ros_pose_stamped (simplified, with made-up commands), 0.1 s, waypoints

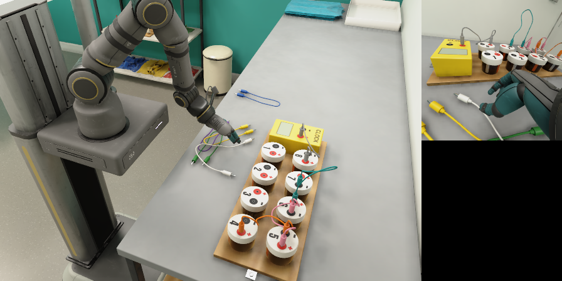R 401 210 46, 33 45 -83, 81 -59 0, 13, tips 13 22 104, 13 58 105, 5 36 62. Base. Camera 659 -604 730, -30 71 -63, 92 38 -1
pose: {position: {x: 0.4012, y: 0.2105, z: 0.0461}, orientation: {x: -0.852, y: -0.434, z: -0.261, w: 0.133}}
gripper: {position: 0.0127}
thumb: {thumb_x: 0.0127, thumb_y: 0.0216, thumb_z: 0.1044}
index: {index_x: 0.0126, index_y: 0.0576, index_z: 0.1052}
middle: {middle_x: 0.0053, middle_y: 0.0362, middle_z: 0.0621}
base: {forward: 0.0000, left: 0.0000, turn_left: 0.000}

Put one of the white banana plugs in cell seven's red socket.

pose: {position: {x: 0.4157, y: 0.2310, z: 0.0361}, orientation: {x: -0.853, y: -0.436, z: -0.255, w: 0.133}}
gripper: {position: 0.0134}
thumb: {thumb_x: 0.0126, thumb_y: 0.0213, thumb_z: 0.1045}
index: {index_x: 0.0127, index_y: 0.0575, index_z: 0.1050}
middle: {middle_x: 0.0053, middle_y: 0.0363, middle_z: 0.0624}
base: {forward: 0.0000, left: 0.0002, turn_left: 0.000}
